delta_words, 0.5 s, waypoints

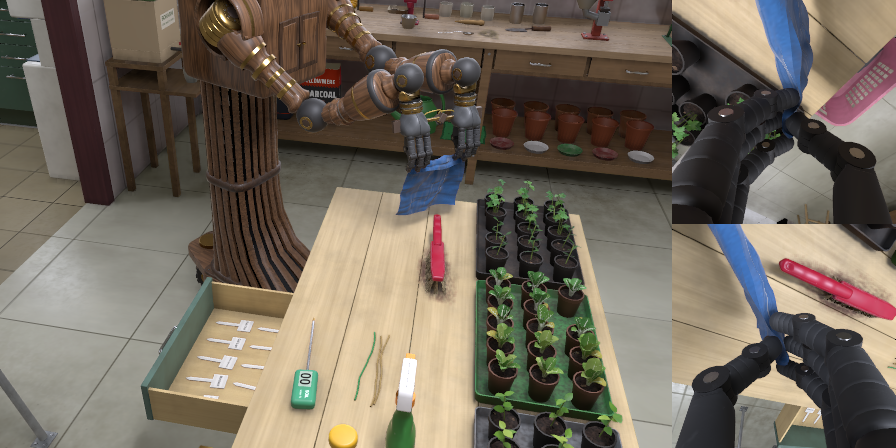R 236 767 1523, 15 97 -18, 32 -22 -92, 0, tips 0 -10 145, 23 -2 145, 0 7 148, -23 -1 145. L 379 777 1617, 7 99 -11, -34 13 93, 0, tips 0 11 145, 23 3 145, 0 -7 148, -23 4 145. Camera 1767, 1 53 85, 100 -2 0

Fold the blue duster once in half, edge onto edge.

R left 13 down 31 away 10 tipaway 6 ccw 2 tipright 2 open 1t500509497i500500501m500492497r500500500 L left 11 down 31 away 9 tipaway 4 tipleft 4t500490496i500501500m500510496r500499500
